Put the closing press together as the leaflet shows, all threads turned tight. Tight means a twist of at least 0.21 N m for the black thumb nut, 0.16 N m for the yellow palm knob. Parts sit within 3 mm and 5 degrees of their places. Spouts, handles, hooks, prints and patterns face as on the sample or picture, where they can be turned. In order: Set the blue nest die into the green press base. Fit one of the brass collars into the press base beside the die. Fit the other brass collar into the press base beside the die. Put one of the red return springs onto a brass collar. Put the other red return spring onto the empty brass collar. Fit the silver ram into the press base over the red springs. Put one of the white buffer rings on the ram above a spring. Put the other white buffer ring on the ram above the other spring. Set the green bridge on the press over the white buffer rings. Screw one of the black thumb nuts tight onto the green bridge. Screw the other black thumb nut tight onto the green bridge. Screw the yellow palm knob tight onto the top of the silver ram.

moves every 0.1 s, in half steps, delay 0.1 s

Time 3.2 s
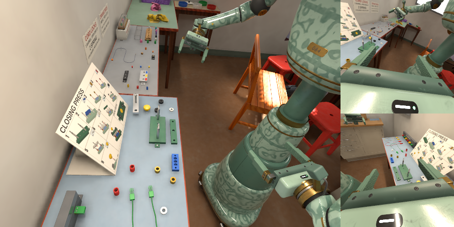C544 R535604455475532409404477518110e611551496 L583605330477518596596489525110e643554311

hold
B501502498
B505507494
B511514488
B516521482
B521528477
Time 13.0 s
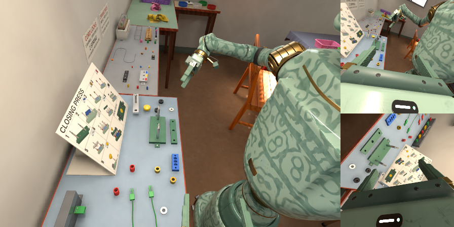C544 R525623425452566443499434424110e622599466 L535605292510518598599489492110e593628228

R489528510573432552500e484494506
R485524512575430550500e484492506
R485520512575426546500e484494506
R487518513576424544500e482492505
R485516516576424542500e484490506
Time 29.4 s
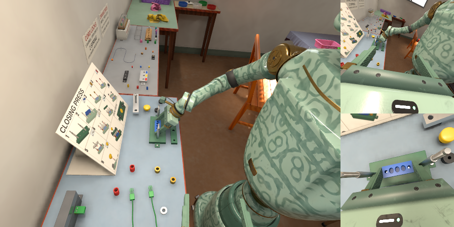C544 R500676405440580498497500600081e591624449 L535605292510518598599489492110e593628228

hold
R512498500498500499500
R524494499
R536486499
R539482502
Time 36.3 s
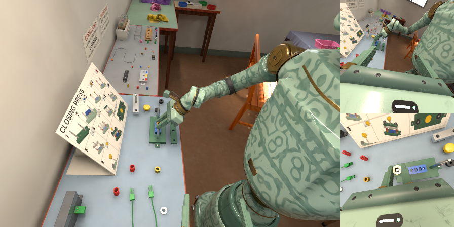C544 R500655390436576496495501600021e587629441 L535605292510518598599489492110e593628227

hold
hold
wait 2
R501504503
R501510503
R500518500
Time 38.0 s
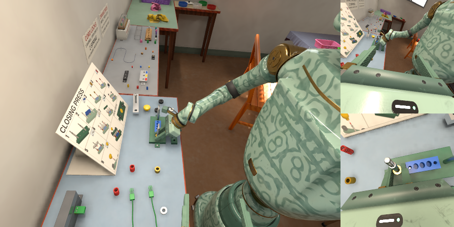C544 R500676390435576496495501600021e592632438 L535605292510518598599489492110e593628227

hold
hold
R501500498500500500504
hold
R507496500
R517490504
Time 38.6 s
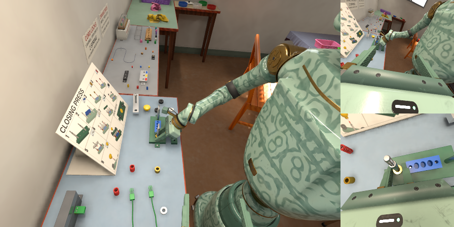C544 R500677389435576496495501600025e592632439 L535605292510518598599489492110e593628227

R527484503
R535480501
R535478497
R529482488500498500500
R521480464500494500516e505512484
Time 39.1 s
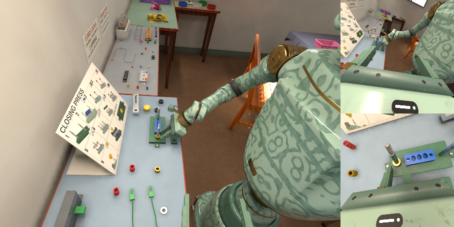C544 R508672390435576496495501600025e597631442 L535605292510518598599489492110e593628227

R514476430498488499500e491524463
R504476405498484499500e474530445
R491480392500482500500e460530433
R479490392500480500500e451526428
R472498396500480500500
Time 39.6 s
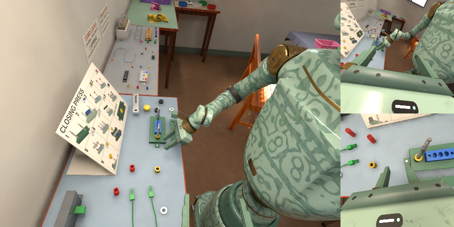C544 R509667368437576488483501599041e590638427 L535605292510518598599489492110e593628227

R470506407500482500500
R471510424500486500500
R479514448498490499500
R490516475
R499512494
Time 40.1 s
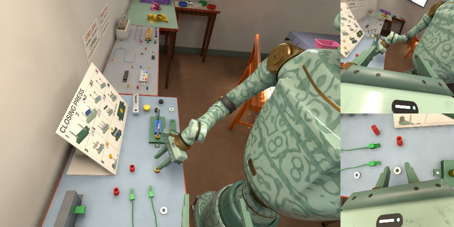C544 R502669349439577480470501596041e581640416 L535605292510518598599489492110e593628227

R502506501
hold
hold
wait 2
R500510500
R501524498
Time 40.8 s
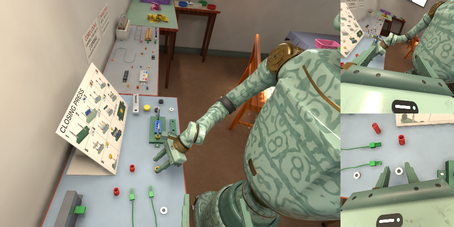C544 R502671349439577480470502595041e581640416 L535605292510518598599489492110e593628227

R501536498501500503500
R500540500
R502532501
R502520501
hold
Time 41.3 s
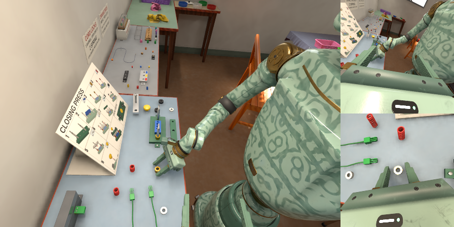C544 R502679348438576480470501595041e582640416 L535605292510518598599489492110e593628227

R500502500
hold
R500500500500498500478
hold
hold
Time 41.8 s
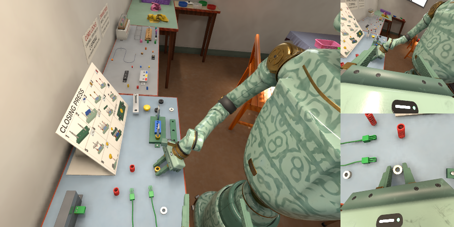C544 R502680348438576479470501595021e582640417 L535605292510518598599489492110e593628227

hold
hold
R500498500500500500497
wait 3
R502486501
R501470503500502500500
R499446516500504500500e502498504
R498426532500506500500e503496514
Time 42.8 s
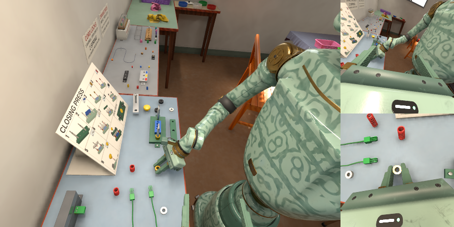C544 R502676349438576480470501595021e582640417 L535605292510518598599489492110e593628227

R500416552500506500500e502492527
R497414567500508500500
R496420581500510500500
R496426588500512500500
R497438593501510498500e506476554
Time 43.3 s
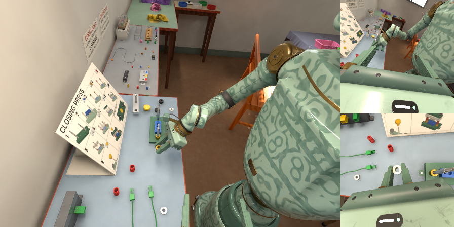C544 R502655365437576484477502597021e582636427 L535605292510517598599489492110e593628227

R497448600501510498500e513470561
R497462608502510501500e519464570
R495470611502512501500e526458574
R497480612500512500500e533456571
R497488612500510500500e538452567
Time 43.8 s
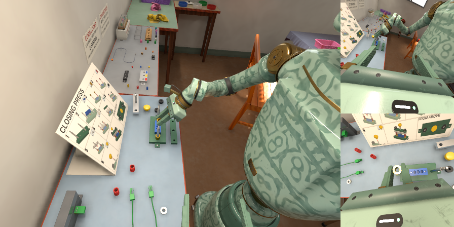C544 R500644392436576490487501599021e587626445 L535605292510518598599489492110e593628228

R496502609500510500500e542454560
R495512604500510500500e542458549
R497522589500508500500e538468534
R499524568502506501500
R499522538
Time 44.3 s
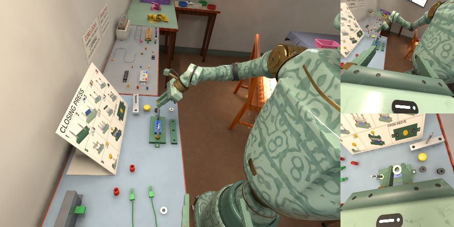C544 R499647418435576495494502600021e597617457 L535605292510518598599489492110e593628228

R500518514
R501510503
hold
hold
hold
hold
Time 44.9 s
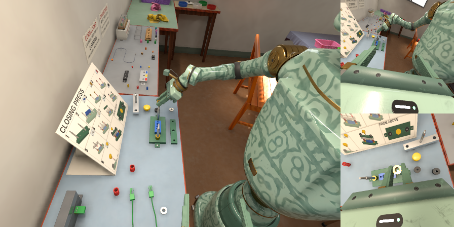C544 R499650421435576496495501600021e599617457 L535605292510518598599489492110e593628228

R503504499
R503510499
R503520499
R501524498
R501522498
R500512500
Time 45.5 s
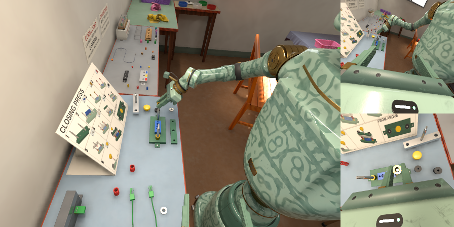C544 R499655421435576496495501600021e600618456 L535605292510518598599489492110e593628228

R502504501
hold
R500500500
hold
hold
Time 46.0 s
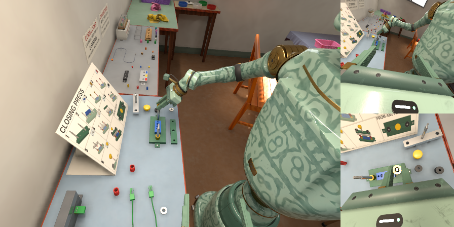C544 R499656421435576496495501600021e600619456 L535605292510518598599489492110e593628228

hold
R500502500
R500508500
R500518500e502514489
R501526498
R501534498
R500542500
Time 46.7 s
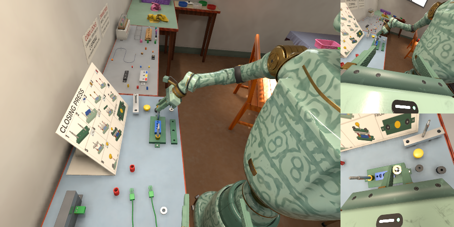C544 R499660421435576496495501600021e601621453 L535605292510518598599489492110e593628227

R502550501
R503556499
R501552498
R501542498e504518479
R501528498
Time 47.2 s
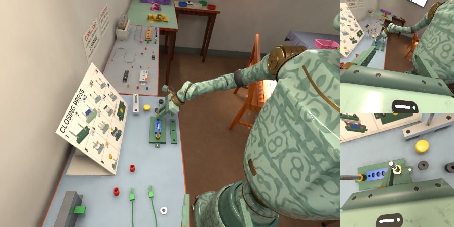C544 R499674421435576496495501600021e602626449 L535605292510518598599489492110e593628227

R501516498
hold
R500500500
hold
hold
R501500498500500500503
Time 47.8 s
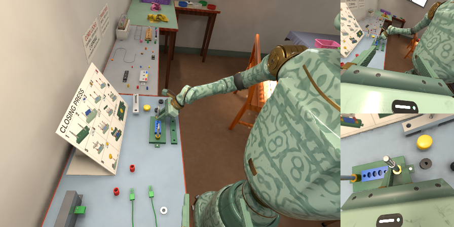C544 R499677421435576496495501600021e602626448 L535605292510518598599489492110e593628228

hold
R507496500
R516490501
R528484501
R538480501
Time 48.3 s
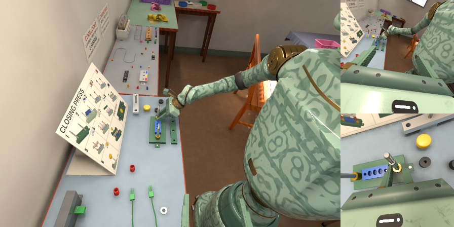C544 R502675421435576496496501600024e605625450 L535605292510518598599489492110e593628228

R537478495
R530480483
R520478458500498500513e510512488
R512474422499494502500e499532468
R507474397499492502500e487544454
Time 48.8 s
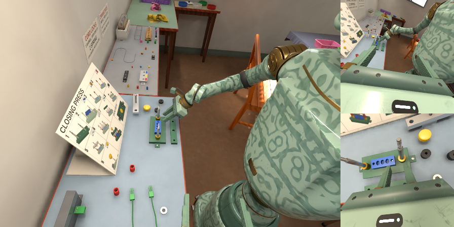C544 R509669412435576495494501600037e609626449 L535605293510518598599489492110e593628228

R505474389501490503500e479548444
R504478386501490503500e477548435
R505480385499490502500e477546428
R504482383498492503500e475542424
R503484385498492503500e474538422
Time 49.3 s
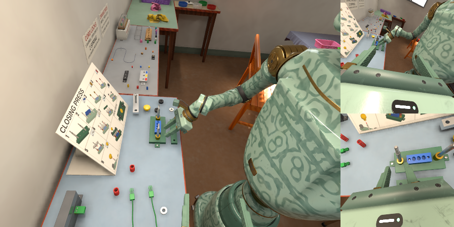C544 R510664383434574489486501599037e604638432 L535605292510518598599489492110e593628228

R489488388500490504500e465532418
R470492392501490503500e450524418
R445498408499490502500e434512429
R422502426498490503500e421500445
R405508444498490503500e414488459
